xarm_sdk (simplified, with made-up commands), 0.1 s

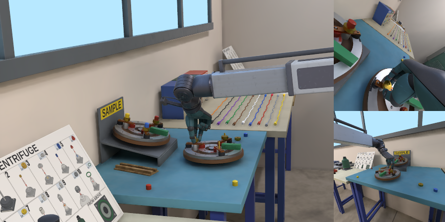R 727 -187 923, 1 1 -100, -18 -98 -1, 16, tips 14 32 121, 24 64 123, 6 61 122, -8 29 64, -17 31 57. Base. Camera 369 1379 1369, 28 -94 -21, -96 -27 -4
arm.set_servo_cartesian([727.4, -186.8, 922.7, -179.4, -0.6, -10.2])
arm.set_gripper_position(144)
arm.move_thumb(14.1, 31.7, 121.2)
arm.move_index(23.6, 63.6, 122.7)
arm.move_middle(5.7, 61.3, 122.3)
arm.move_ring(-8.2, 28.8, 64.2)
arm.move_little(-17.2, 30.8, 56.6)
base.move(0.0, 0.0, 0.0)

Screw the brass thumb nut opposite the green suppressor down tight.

arm.set_servo_cartesian([728.8, -187.3, 924.0, -179.6, -0.2, -35.7])
arm.set_gripper_position(8)
arm.move_thumb(18.4, 47.8, 115.2)
arm.move_index(22.8, 55.6, 120.8)
arm.move_middle(6.2, 55.8, 119.3)
arm.move_ring(-8.7, 29.2, 62.6)
arm.move_little(-16.5, 30.8, 57.6)
base.move(0.2, 0.1, 0.0)
